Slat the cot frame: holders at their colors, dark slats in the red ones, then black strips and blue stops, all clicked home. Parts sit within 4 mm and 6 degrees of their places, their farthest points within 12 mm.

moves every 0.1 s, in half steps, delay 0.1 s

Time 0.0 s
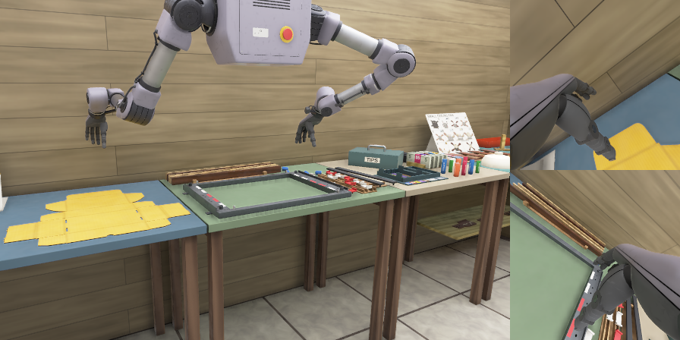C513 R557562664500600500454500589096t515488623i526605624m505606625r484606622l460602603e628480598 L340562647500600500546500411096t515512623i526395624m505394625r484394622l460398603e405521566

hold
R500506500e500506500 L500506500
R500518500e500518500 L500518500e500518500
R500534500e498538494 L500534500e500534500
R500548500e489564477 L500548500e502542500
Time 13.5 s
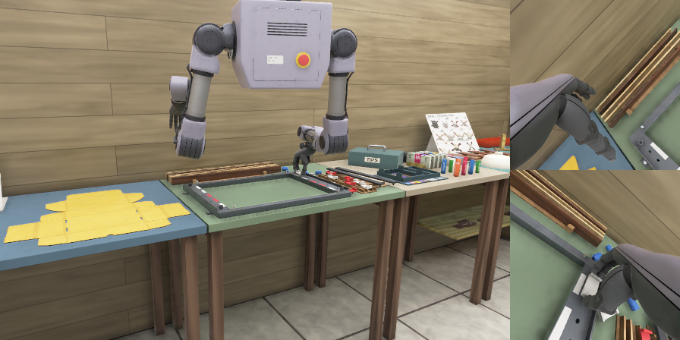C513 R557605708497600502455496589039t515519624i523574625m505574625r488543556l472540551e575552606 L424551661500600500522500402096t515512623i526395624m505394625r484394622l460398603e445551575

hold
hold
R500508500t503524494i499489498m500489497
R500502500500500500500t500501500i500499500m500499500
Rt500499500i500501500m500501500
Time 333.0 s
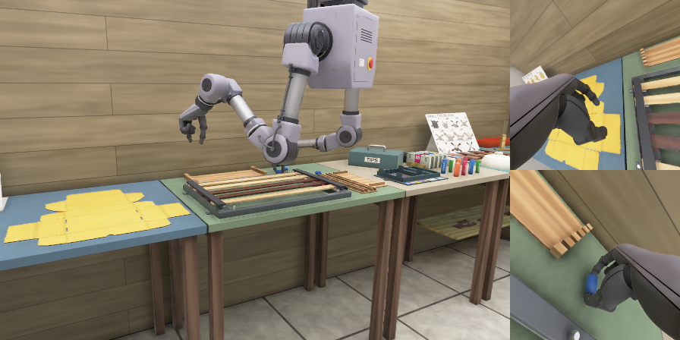C513 R533611735512599512446496584018t515523624i522569625m505544563r488543556l472540551e601553656 L446550596500600500585500447026t515482624i523425625m505457574r489460566l473462559e522551551

Rt500492500i500505501m500500506r500498507l500499504
Rm500500506r500499505l500499504
Rm500499505r500500504l500499504
Rl500499503
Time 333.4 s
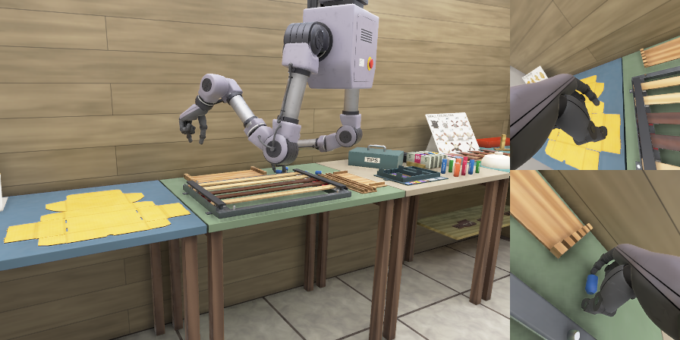C513 R533611735512599512446496584032t515514624i523578626m505544571r489540564l473539556e601553656 L446550596500600500585500447026t515482624i523425625m505457574r489460566l473462559e522551551

Rl500499502
Rt500500501
hold
Rt500501500
R500496500t500502500
R500484500
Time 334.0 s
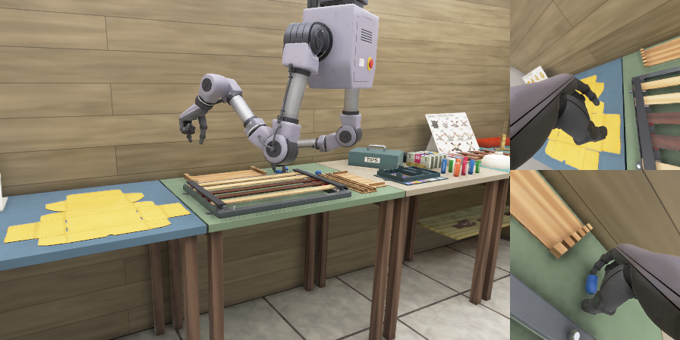C513 R533611735512599512446496584032t515513625i523578626m505543574r489540566l473538559e601553656 L446550596500600500585500447026t515482624i523425625m505457574r489460566l473462559e522551551

R500462500
R500438502
R500432502
R500440500
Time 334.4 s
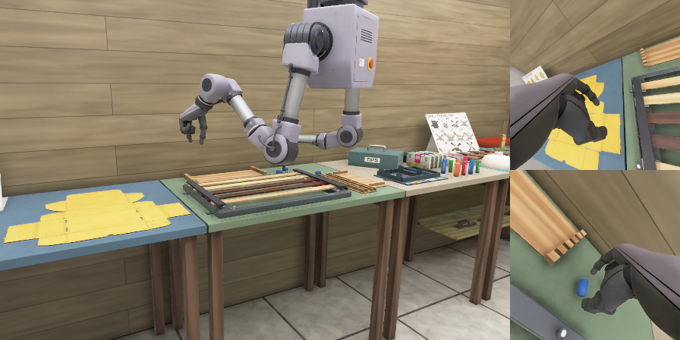C513 R533602735512599513446496584030t515515625i523578626m505543574r489540566l473538559e602553656 L446550596500600500585500447026t515482624i523425625m505457574r489460566l473462559e522551551

R500464498
R500482500
hold
hold
